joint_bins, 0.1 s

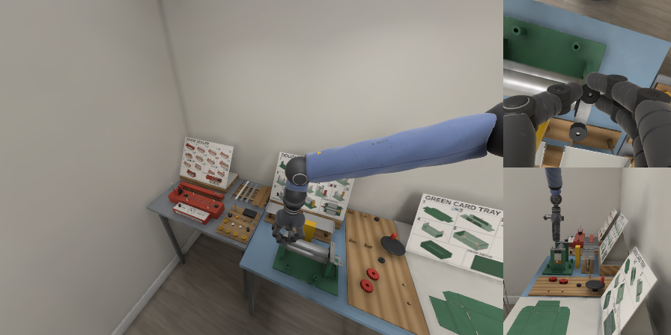R joints 104 11 -115 116 -64 3 91, 582 77 173, -1 0 -100, -22 98 1, 9, tips 0 -17 176, 15 8 175, -15 20 178. Torso joints 793. Base. Camera 137 33 828, 75 35 -56, 42 -91 0

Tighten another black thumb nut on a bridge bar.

128 128 128 128 128 128 128 0 128 122 131 128 129 129 128 135 131 128 128 128 128
